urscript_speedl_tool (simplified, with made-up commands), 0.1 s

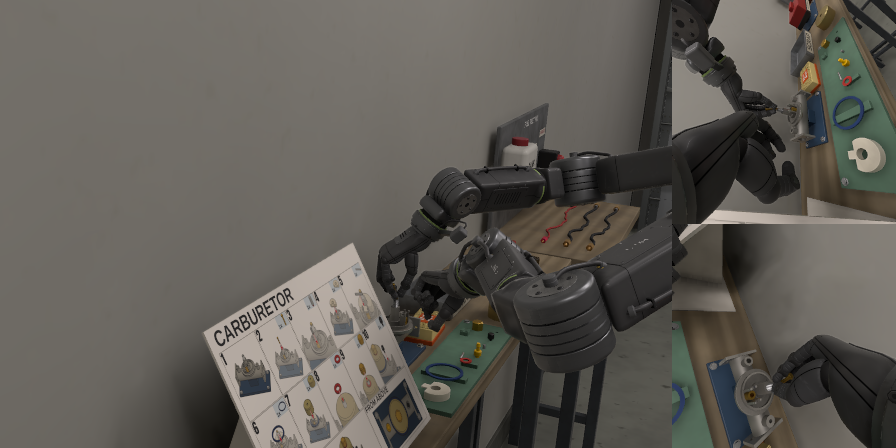R 137 539 1498, 6 99 10, -99 7 -9, 0, tips 13 34 104, 18 45 105, 3 44 105, -11 42 103, -23 43 92. L 172 534 1342, -45 89 7, 13 14 -98, 7, tips 14 -25 90, 15 -53 91, 5 -37 62, -8 -33 56, -18 -33 50. Base. Camera 661, 1 27 96, 100 -5 0

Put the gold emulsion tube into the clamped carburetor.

right: speedl(in_tool([0.000, 0.000, 0.000, 0.00, 0.00, 0.00]), a=5)
right: rq_move(245)
right: set_thumb([0.001, -0.038, 0.002])
right: set_index([0.001, 0.040, 0.008])
right: set_middle([0.000, 0.032, 0.006])
right: set_ring([0.000, 0.040, 0.000])
right: set_little([-0.005, 0.030, 0.000])
left: speedl(in_tool([0.000, 0.000, 0.000, 0.00, 0.00, 0.00]), a=5)
left: rq_move(233)
left: set_thumb([0.000, 0.000, 0.000])
left: set_index([0.000, 0.000, 0.000])
left: set_middle([0.000, 0.000, 0.000])
left: set_ring([0.000, 0.000, 0.000])
left: set_little([0.000, 0.000, 0.000])
set_base([0.000, 0.000, 0.00])
